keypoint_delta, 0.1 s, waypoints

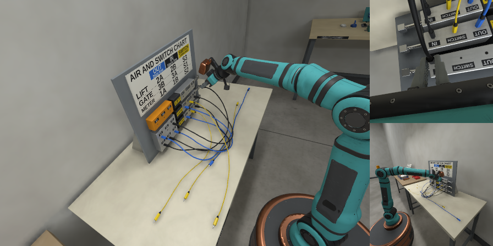R 40 529 934, -64 66 40, -53 1 -85, 13. Camera 756, -9 65 75, 99 13 0

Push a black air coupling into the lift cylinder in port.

R474503513488501481504500503
